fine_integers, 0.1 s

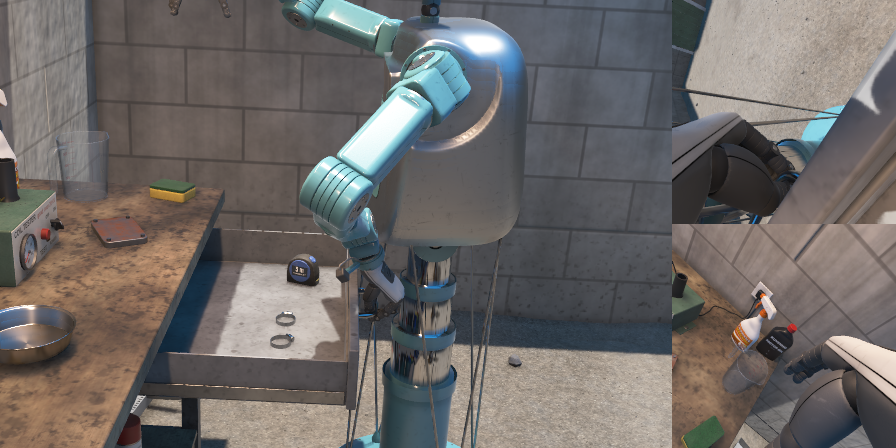R 535 -190 598, 0 0 -100, 100 0 0, 96, tips 15 -12 123, 21 106 124, 4 106 125. L 127 156 41, 28 -36 -89, 95 0 30, 0, tips 13 -42 124, 21 -47 123, 5 -49 123. Camera 214 1714 799, 0 -94 -34, -100 -2 5
53536,-19028,59833,-22208,-22212,19,9600,1501,-1199,12308,2122,10562,12426,403,10632,12533,12676,15567,4063,19439,18308,-675,0,1323,-4245,12370,2081,-4699,12320,528,-4924,12261

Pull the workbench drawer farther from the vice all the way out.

53425,-19017,59880,-22215,-22218,13,9600,1500,-1198,12309,2123,10560,12426,403,10630,12534,12224,15567,4162,19431,18346,-733,0,1223,-4245,12370,2081,-4699,12420,528,-4824,12261
